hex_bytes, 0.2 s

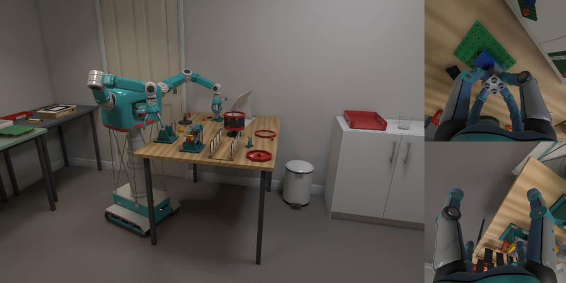R -352 490 1642, 0 100 0, 53 0 85, 126, tips 0 -73 123, 72 0 123, 0 72 123, -72 0 123. L 39 633 2499, 1 100 1, 91 -1 -41, 25, tips 0 18 122, 20 0 122, 0 -21 122, -18 0 122. Base. Camera 714, 0 34 94, 100 0 0

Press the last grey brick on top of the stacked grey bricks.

8008008008008008000008008008008008008008008008008008008007FE7FE861800800800EB9800800800800800800800800800800800800800800800
